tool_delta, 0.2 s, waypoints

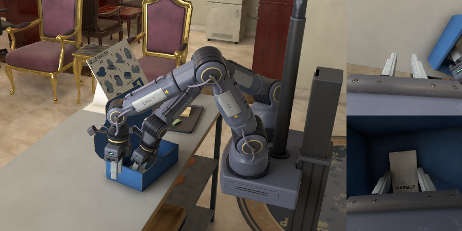R -111 923 1409, -29 94 18, 52 0 85, 54. L -169 807 1217, -7 100 2, 25 0 97, 30. Base. Camera 945, 1 44 90, 100 -2 0

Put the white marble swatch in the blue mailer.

R499501502500500499513 L500500500500500500500 B500499500
